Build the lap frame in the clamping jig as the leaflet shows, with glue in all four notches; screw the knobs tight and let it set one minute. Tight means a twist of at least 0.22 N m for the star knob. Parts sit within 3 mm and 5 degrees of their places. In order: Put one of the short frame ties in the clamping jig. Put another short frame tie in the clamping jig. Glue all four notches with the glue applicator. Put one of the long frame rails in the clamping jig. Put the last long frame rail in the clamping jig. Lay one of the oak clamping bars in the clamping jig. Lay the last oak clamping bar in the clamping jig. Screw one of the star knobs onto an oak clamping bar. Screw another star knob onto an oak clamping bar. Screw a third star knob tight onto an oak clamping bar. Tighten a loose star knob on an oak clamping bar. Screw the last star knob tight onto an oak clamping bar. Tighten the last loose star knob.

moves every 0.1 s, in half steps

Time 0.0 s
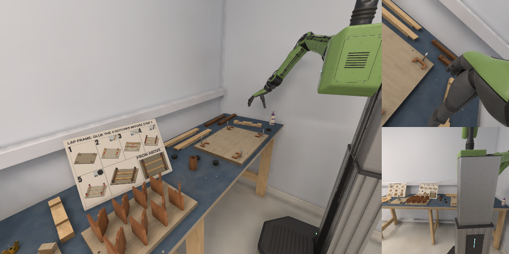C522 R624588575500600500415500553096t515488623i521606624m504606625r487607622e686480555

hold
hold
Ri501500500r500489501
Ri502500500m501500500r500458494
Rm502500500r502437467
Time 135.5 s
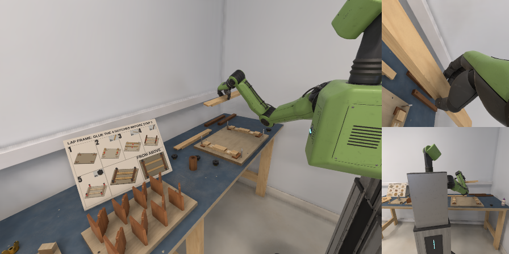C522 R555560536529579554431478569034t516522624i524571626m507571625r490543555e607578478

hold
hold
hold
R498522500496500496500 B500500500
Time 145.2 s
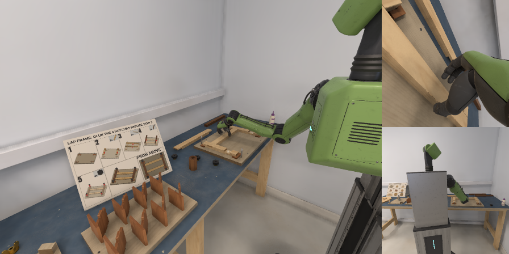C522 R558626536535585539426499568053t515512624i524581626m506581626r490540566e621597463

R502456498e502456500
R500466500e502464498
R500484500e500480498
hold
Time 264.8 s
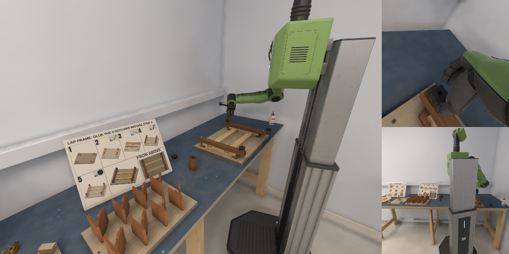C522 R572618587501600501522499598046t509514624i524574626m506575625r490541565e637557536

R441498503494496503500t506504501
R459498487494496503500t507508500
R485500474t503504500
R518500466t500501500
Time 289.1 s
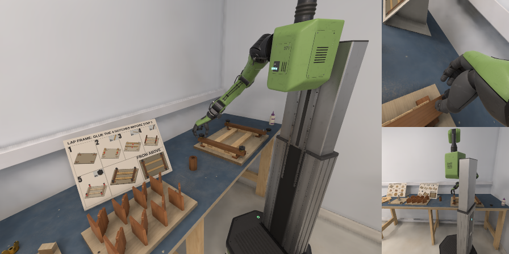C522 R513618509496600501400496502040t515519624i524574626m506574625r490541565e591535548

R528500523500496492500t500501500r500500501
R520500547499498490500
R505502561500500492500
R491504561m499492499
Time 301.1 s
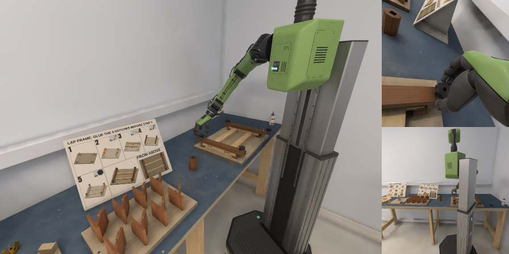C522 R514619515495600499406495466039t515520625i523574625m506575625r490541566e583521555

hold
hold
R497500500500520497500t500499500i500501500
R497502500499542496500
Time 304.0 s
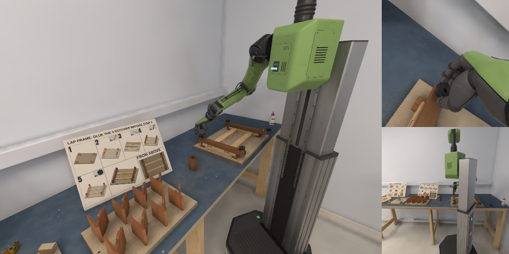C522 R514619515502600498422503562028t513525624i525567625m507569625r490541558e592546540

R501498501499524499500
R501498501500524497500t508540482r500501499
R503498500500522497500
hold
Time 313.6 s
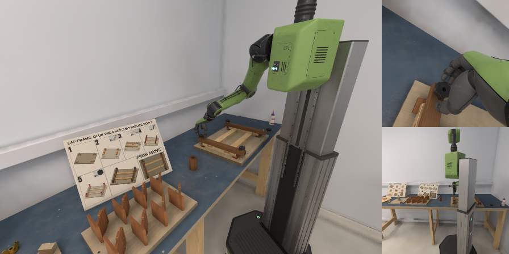C522 R514619515502600498427503569045t514516624i524577625m506576625r490542560e591550537

R501500499504424504500t501501500i499500500r500499505
R501500499503424506500m501500500r500499505
R500500497501426504500r500499504
R501500499501426504500
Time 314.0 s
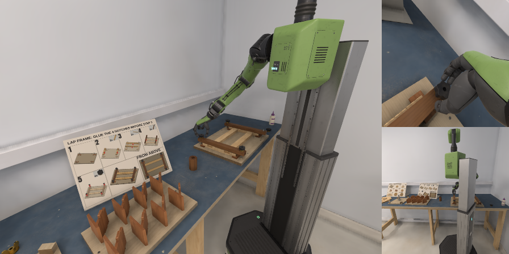C522 R514619515500600500404500527044t515517624i524576625m506576625r490541565e591536548

R500500500498426504500
R500500500500426506500
R501500499498432507500
R501498499498456504500
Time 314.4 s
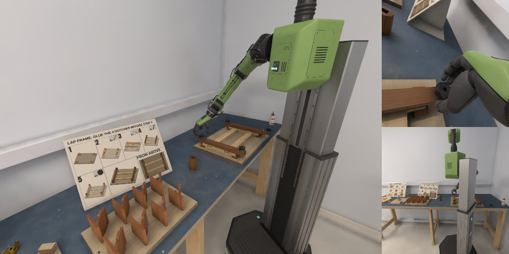C522 R514619515495600499405495470044t515517624i524576625m507576625r490540566e584523554

hold
R499498499500498500500
R500500500
Rt500504500i500497500m500496500
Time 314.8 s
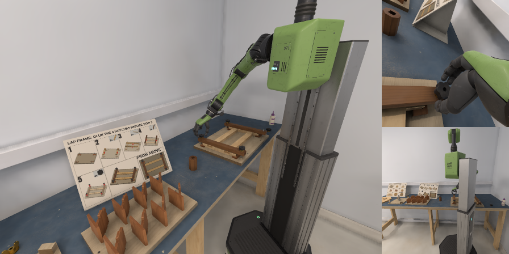C522 R514619515495600499406495467043t515517624i524576625m507576625r490540566e583521555

Ri500496500
Rt500504500i500496500m500496500
Rt500504500i500496500m500496500
Ri500496500m500496500
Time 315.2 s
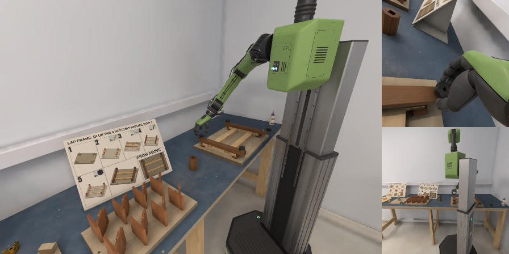C522 R514619515495600499406495467033t515523624i524571625m507571625r490540566e583521555

Rt500503500i500496500m500501500
Rt501500500i500501500m500499500
Rt501515497i499494499m499492498r500500499
Rt503529490i498486496m499485494r500500497
Rt503534487i498482495m499483493
Rr500500497
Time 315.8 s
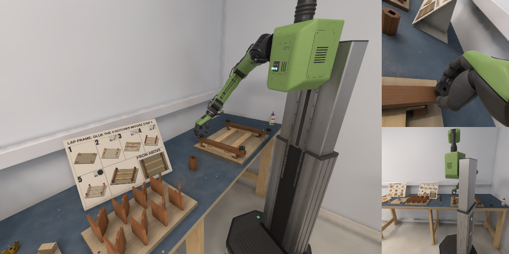C522 R514619515495600499406495467029t516526624i524570625m506570625r490540563e583522555

R499500499500506500500t502530489m500483494r500500497
R499500499499514499500t502527491i498485496m500485495
R499500499500522497500i498486496r500500497
R499500499500528497500
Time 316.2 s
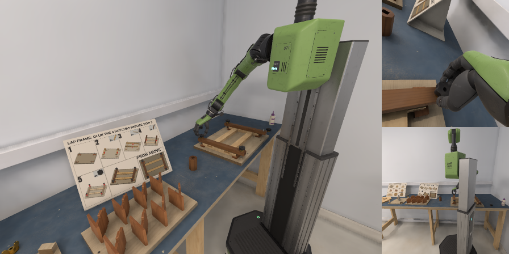C522 R514619515496600499403496475028t514526624i524569625m506570625r490540560e584523554

R497500500500530497500t505531488i498485495m499483493r500501497
R499500501500530497500t507536486i498483495m499481493
R499500501500528497500t509539483i497482494m499479491r500501498
R500500503500526497500t511539483r500501499
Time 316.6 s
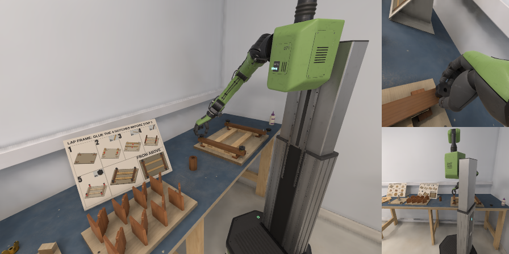C522 R514619514498600500400498496027t509526624i525566624m507570625r490541557e587527552

R500500503500524497500t513539483
R500500503501522499500m498478491r499501499
R501500504501516499500t516539483
hold
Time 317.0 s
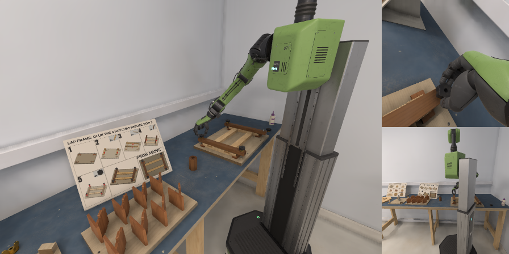C522 R514619514499600500400499509026t506526623i524566624m507570625r490543556e589531550

Rt518539482
hold
R500500506500500500500t520539482
R500500506500490500500
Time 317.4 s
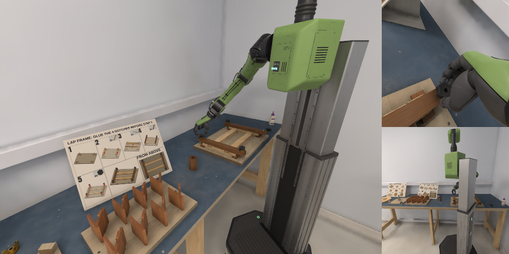C522 R514619514498600500400499509026t507526623i525566624m507570625r489543556e589531551

R501500504501480501500
R501500504501474501500t519540481
R501500504501476501500
R500500503500486500500
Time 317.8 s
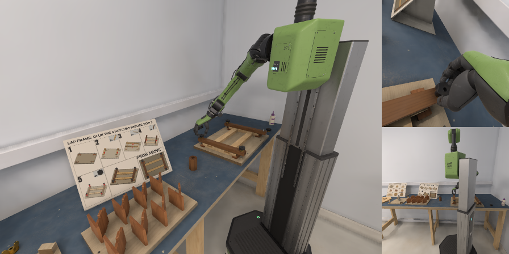C522 R514619515498600500401498490027t514526624i525568625m506570625r489543556e586526553

R500500500500496500500t514539481i496481493
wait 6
Rt511538482
hold
hold
R497500500t506521493i498490497m500489496
Rt500501500i500500501m500499500
Rt500499500i500502500m500501500
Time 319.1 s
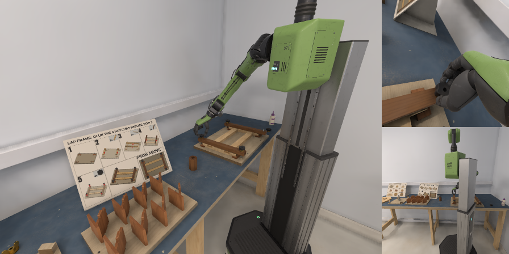C522 R514619515497600500401497489028t516525624i524568625m506570625r489543556e586526553

R497502500500502500500t501498500i500503500m500503500
R499502499t501498500i500504500m500504500
Rt501492500i500508500m500508500r500499502
Rt500491500i500506500m500505500r500499505
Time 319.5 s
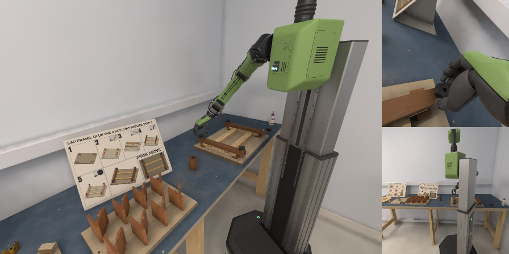C522 R514619515497600500401497490039t516520624i524574625m506575625r489542556e586526553

Rt499494500m500502500r500499506
R500498500t499499500r501499506
R500490500i499500500r501499505e500490500
R500478500e500478500
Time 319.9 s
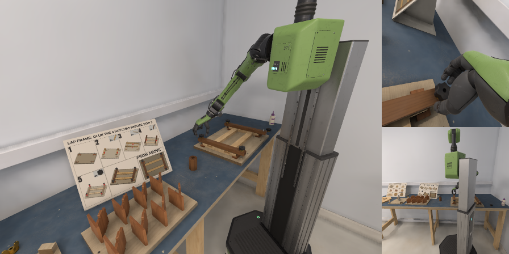C522 R514618515497600500401497490047t515515624i524577625m506577625r490541564e586525553

R500472500t500501500r500500502e501472499
R501478499r500500501e501478499
Re503492500
hold
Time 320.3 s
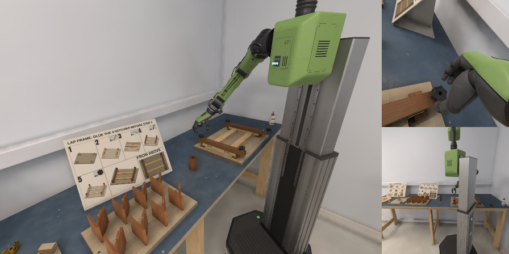C522 R514614514497600500401497490046t515516624i523577625m506577625r490541566e586521553

hold
hold
hold
R497482491503494500500
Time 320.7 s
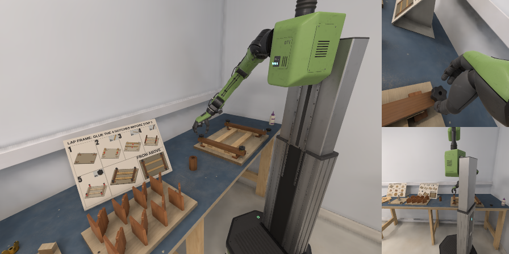C522 R514614515497600500401497490046t515516624i523577625m506577625r490541566e586521553

R496464481504486499500
R505456465503480497500
R517462457500480494500
R517476468500486494500
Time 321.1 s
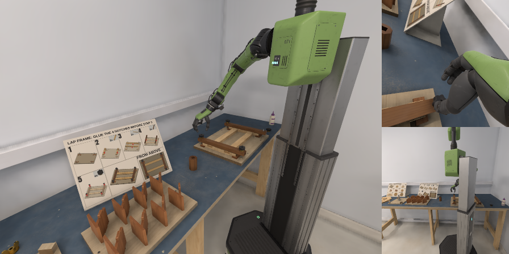C522 R514607509499600502402499479046t515516624i523577625m506577625r490541566e579512556

hold
hold
hold
B500500499
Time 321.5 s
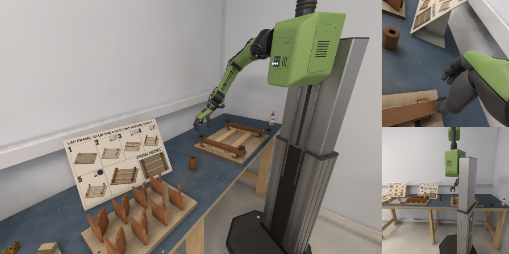C522 R516605507501600502403501475046t515516624i523577625m506577625r490541566e576510557

B500500491
B500500477
B500500460
B500500445
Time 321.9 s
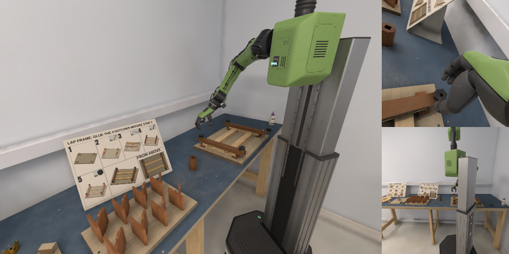C522 R519605511501600502402501479046t515516624i523577625m506577625r490541566e583510559

B500500435
R502500501 B500500430
B500500430
B500500433
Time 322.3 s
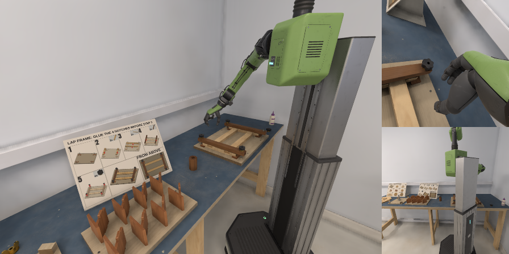C522 R536605531501600501400501501046t515516624i523577625m506577625r490541566e607510563

B500500442
B500500454
B500500470
B500500486
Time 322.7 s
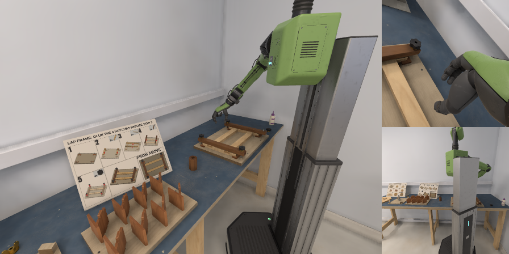C522 R550605541501600501401501515046t515516624i523577625m506577625r490541566e624510564

R497498497 B494500498
B484500501
R503498499 B471500501
B459500501
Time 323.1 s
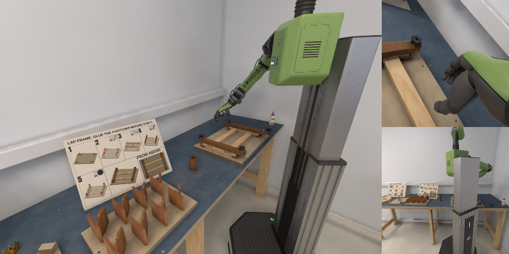C522 R555605541502600501401501516046t515516624i523577625m506577625r490541566e631510563

R509498500499500502500 B449500501
B442500500
B437500500
B434500500
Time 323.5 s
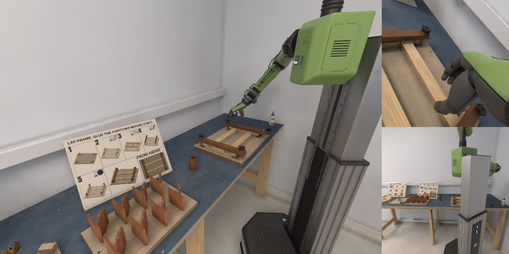C522 R580605540501600501401501515046t515516624i523577625m506577625r490541566e654510562

B434500500
B437500500
B443500500
B451500500
